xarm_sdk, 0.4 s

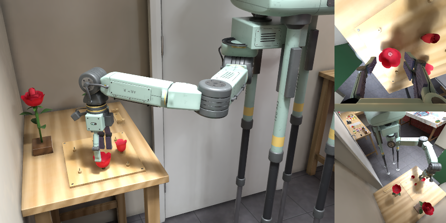R 750 165 70, 0 0 -100, -30 -95 0, 70. Base. Camera 696 1138 635, -16 -90 -41, -98 18 -1
arm.set_servo_cartesian([750.4, 165.1, 69.8, -179.9, 0.2, -17.4])
arm.set_gripper_position(494)
base.move(0.0, 0.0, 0.0)

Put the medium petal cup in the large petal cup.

arm.set_servo_cartesian([750.8, 165.4, 60.0, -179.9, 0.2, -17.3])
base.move(-0.1, 0.0, 0.0)
